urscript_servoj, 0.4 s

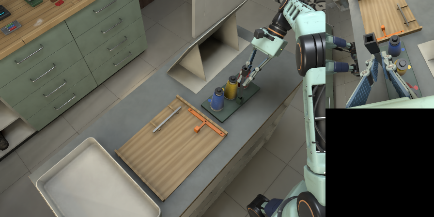R joints 40 49 -17 69 37 98 -148, 446 -286 185, 3 65 -76, 100 -5 0, 11. Torso joints 398. Base. Camera 176 304 968, 44 -31 -84, -69 -71 -9
servoj([0.6916, 0.8634, -0.2934, 1.1969, 0.6409, 1.7092, -2.5877])
rq_move(235)
set_torso([0.398])
set_base([0.000, 0.000, 0.0000])

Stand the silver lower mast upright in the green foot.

servoj([0.7642, 0.9785, -0.2655, 1.0425, 0.6678, 1.8106, -2.5804])
rq_move(255)
